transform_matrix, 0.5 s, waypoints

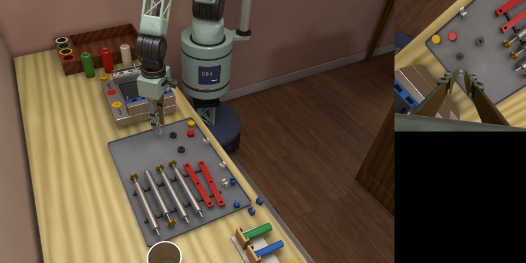R 668 -288 75, 0 0 -100, 90 -44 0, 29. Base. Camera 1701 -249 980, -73 8 -68, 11 99 0
matrix: 0.442 0.897 0.000 0.668 0.897 -0.442 -0.001 -0.288 -0.001 0.000 -1.000 0.075; gripper: 0.029
base: 0.000 0.000 0.000

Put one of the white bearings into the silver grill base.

matrix: 0.442 0.897 -0.001 0.670 0.897 -0.442 -0.001 -0.291 -0.001 0.000 -1.000 0.043; gripper: 0.030
